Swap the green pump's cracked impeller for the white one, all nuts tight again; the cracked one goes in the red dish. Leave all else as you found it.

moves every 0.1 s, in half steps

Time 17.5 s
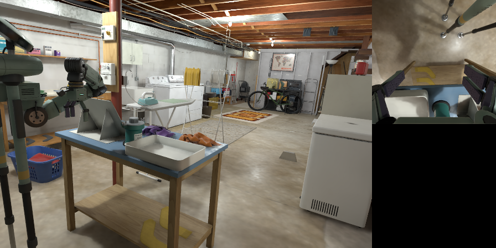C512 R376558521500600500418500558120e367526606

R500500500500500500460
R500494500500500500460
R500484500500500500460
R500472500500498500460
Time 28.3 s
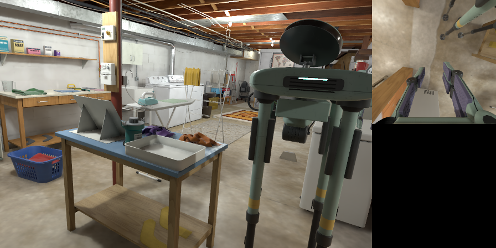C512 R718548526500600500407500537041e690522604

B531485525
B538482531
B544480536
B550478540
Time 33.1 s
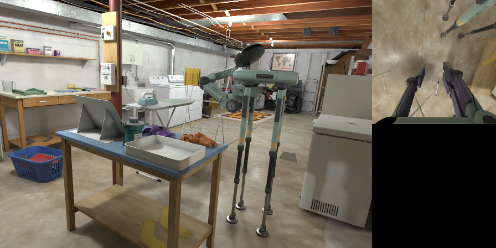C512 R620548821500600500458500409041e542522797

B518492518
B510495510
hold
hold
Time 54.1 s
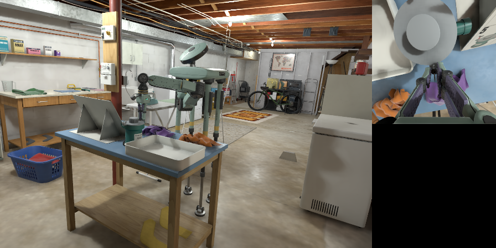C512 R433572626500600500432500573012e520526647

R502500500500382500500e502500500
R500500500500388500500e500504498
R500500500500410500500e500506498
R500498500500436500500
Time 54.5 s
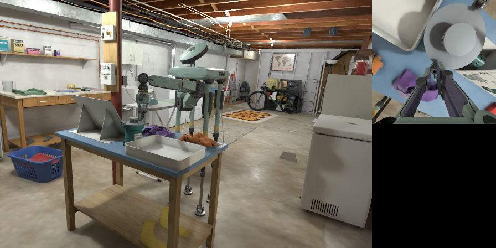C512 R433572626500600500400500494012e520526647

R500496500500468500500
R500494500
R500496500
hold
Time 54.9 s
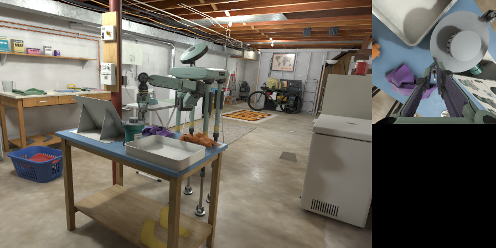C512 R433572626500600500402500480012e520525647

hold
R500488500
R506476503500502500500
R528472506500508500500
R555478511500512500500
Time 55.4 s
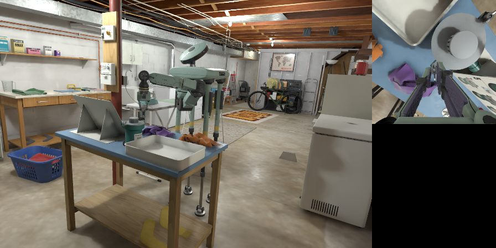C512 R435568627500600500402500482012e522524648

R583494517500516500500
R595516520502518500500e590526522
R583550517502520498500e581548513
R561580513502522498500e564554507
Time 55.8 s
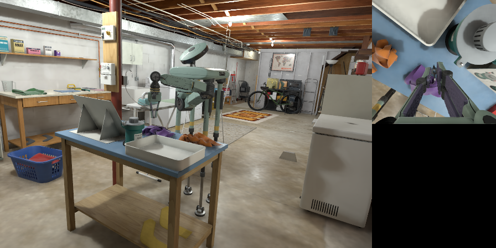C512 R453571631499600499400499495012e539529652

R532600507500520498500e542554500
R516608503500518500500e525554494
R504608502500518500500e513556489
R500600500500516500500e507554489
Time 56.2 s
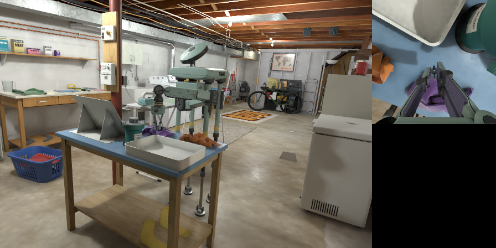C512 R457592632500600500400500508012e545540652

R500588500500512500500
R500566500500506500500
R500544500
R500528500500502500529
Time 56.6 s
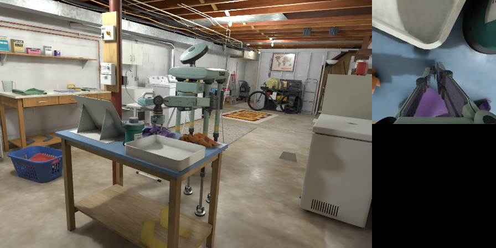C512 R457607632500600500401500514012e546547650

R500514500
hold
hold
hold
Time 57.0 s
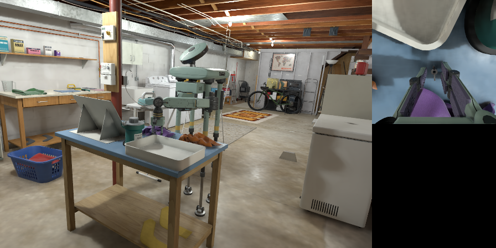C512 R457609631500600500401500515037e546548650

hold
hold
hold
R500484500
R500466500
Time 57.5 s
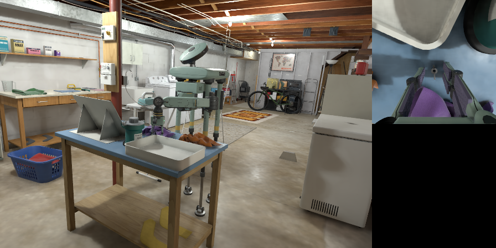C512 R457607632500600500401500515041e546548650

R500444500500502500500
R498426498500506502500
R497408494500512500500
R493394489500514500500
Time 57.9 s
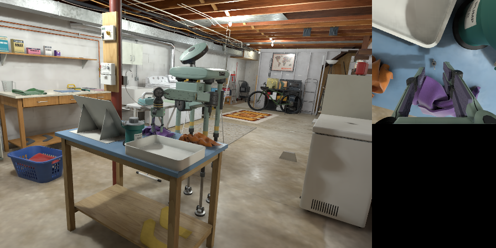C512 R457590631500600500402500521041e545541651

R488388481500516500500
R480394470500516500500
R470406451500518498500e445468485
R457422436500518498500
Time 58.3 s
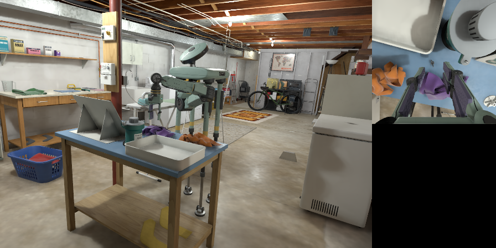C512 R452569623500600500405500532041e537532650

R445448421500516500500
R433466412498514500500
R423478417498514500500
R412480426498516500500
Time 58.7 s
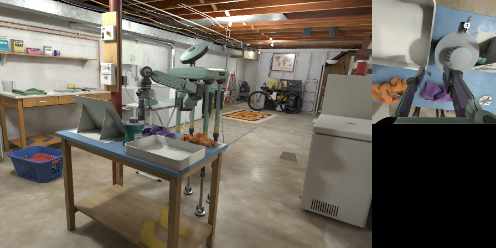C512 R438562607500600501409499542041e518529645

R403480437498516500500
R398482447498514500500
R397494455496514500500
R407508462496514502500
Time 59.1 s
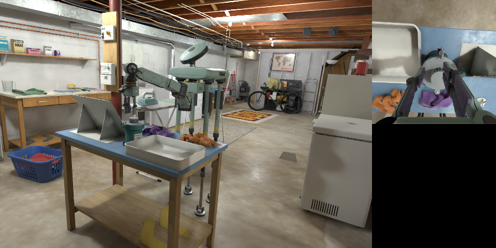C512 R420559597500600502414499550041e491528644

R436524474496512502500
R467530485496508500500
R487524491
R494510495498502500500
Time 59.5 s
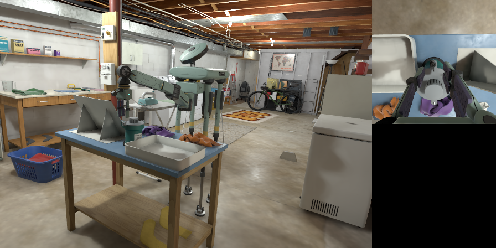C512 R411563593500600500417500556041e480531645

hold
hold
hold
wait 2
R502514500
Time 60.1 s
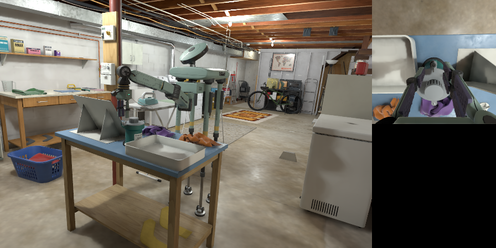C512 R411563593500600500417500556041e480531645

R502530500
R502538498
R500536498
R502532500
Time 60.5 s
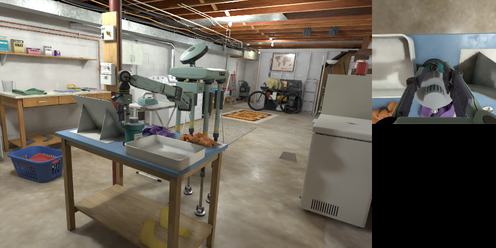C512 R412571593500600500417500556041e483534643

R502526500500498500460
R500514500
hold
R500500500
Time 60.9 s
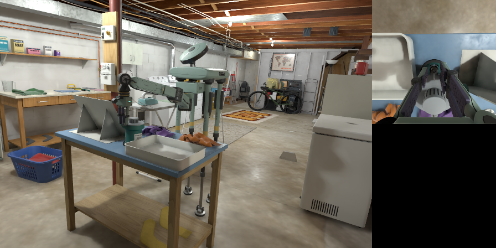C512 R412573593500600500417500555023e484536642

hold
hold
hold
hold
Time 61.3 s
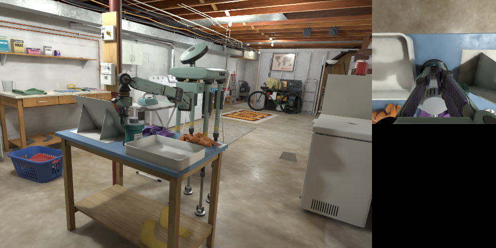C512 R412574593500600500417500555012e484536642

hold
hold
R498500500500492502500
R500500500500452502500
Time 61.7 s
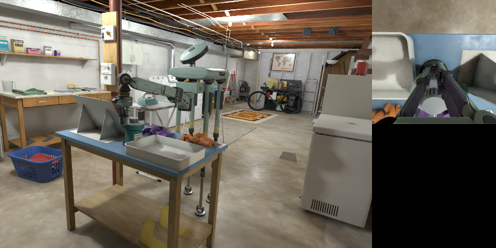C512 R412574593500600500414500551012e484536642

R500500500500408500500
R500500502500384500500
R500500502500378500500
R500500502500378500500
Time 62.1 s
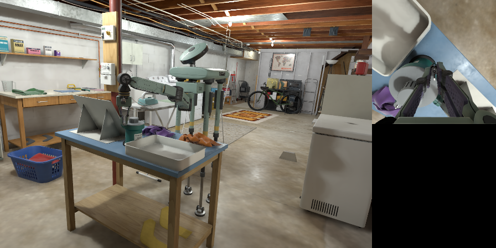C512 R412574593500600500404500473012e484534643

R500500502500388500500
R500500500500424500500
hold
hold
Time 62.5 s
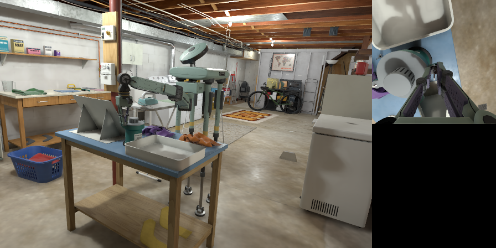C512 R412574593500600500425500434012e484533643

hold
R500500500500500502529
hold
hold
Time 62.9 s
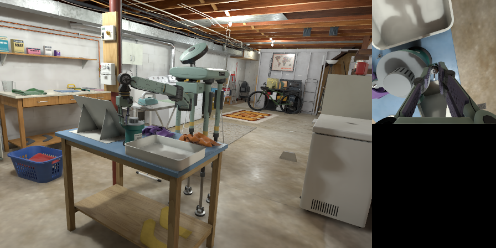C512 R412574593499600500425499434023e485533643

hold
hold
hold
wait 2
R488498505500504500500
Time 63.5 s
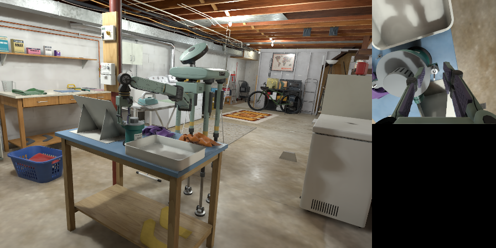C512 R412574593499600500425499434041e485533643

R465496509500510500500
R451496510500516498500
R450500502500518498500
R463500485500516500500
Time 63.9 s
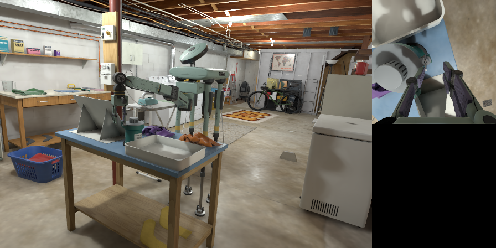C512 R404573595500600500419500442042e475534645

R475500468500516502500
R494500457498518502500
R514502457498518500500
R531500465498518500500
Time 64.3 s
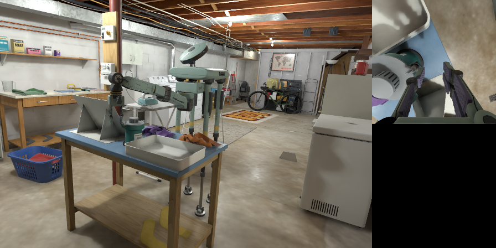C512 R402573588500600500412500452041e463536649

R540500477498518500500
R540498499500518500500
R534498521500516500500
R523498540500516500500
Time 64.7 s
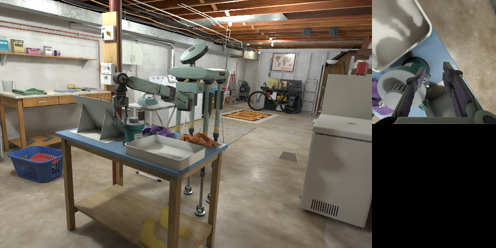C512 R408573586500600500407500462041e475535645

R507500553500518500500
R487498555502518500500
R472498548502518498500
R462498527500516500500
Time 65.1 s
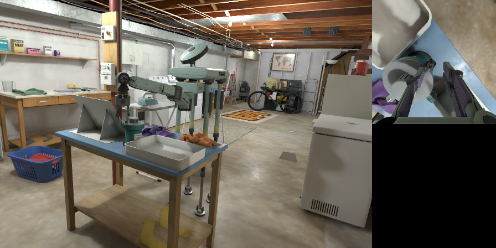C512 R408573596500600500403500475041e482533643

R457500508500518500500
R461500487502518500500
R471500469502518500500
R488502457500516500500
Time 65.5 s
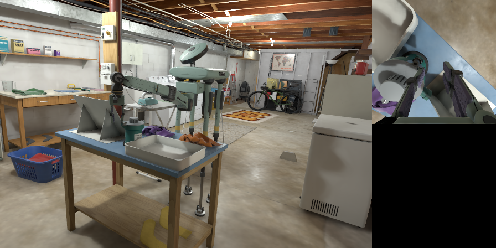C512 R400572595500600501401500488041e471534647

R508502453498516500500
R524502460498518500500
R536500477498518500500
R541500495498518500500
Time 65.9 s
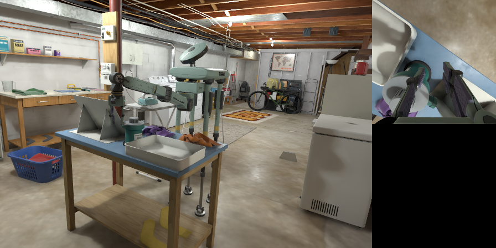C512 R404573588500600501400500500041e467535648

R541498518498516500500
R531498537500516500500
R518498552502518500500
R499498554502518500500
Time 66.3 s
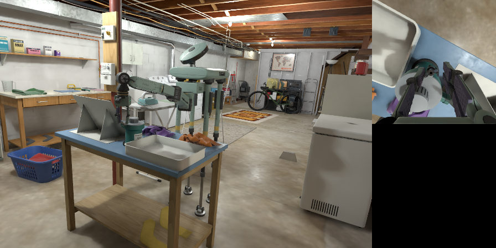C512 R410573594500600499401500513041e483534643

R482498549502518500500
R469500531500516500500
R459500512500516500500
R459500490502518500500
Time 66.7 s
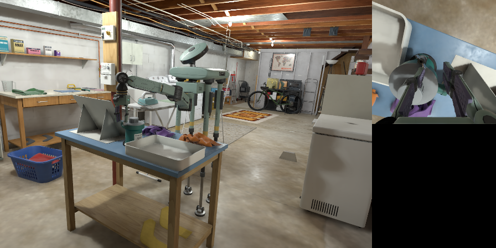C512 R405572600500600499403500524042e482533644

R464500471502518500500
R482500458500516500500
R498500454498518500500
R517500461498518500500
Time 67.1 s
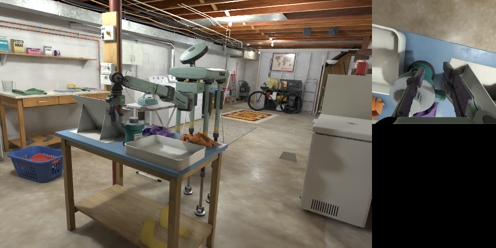C512 R400572595500600501406499535041e469535647

R532502475498518500500
R543500492498516500500
R547500512500516500500
R539498534500518500500
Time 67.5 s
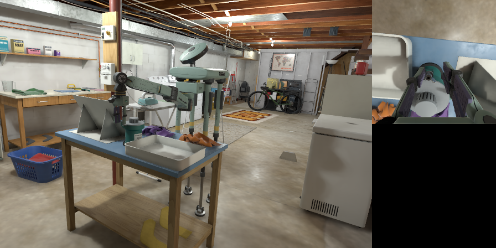C512 R408572592500600500412500548041e478535644

R526498548500518500500
R510498551500518500500
R490498545502516500500
R473500532502516500500
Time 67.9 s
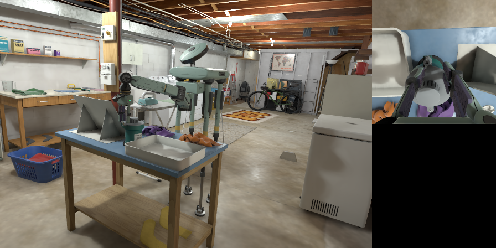C512 R411572601500600499419500558042e488533642

R460500517502518500500
R458500496500518500500
R460500476500518500500
R473500464500518500500
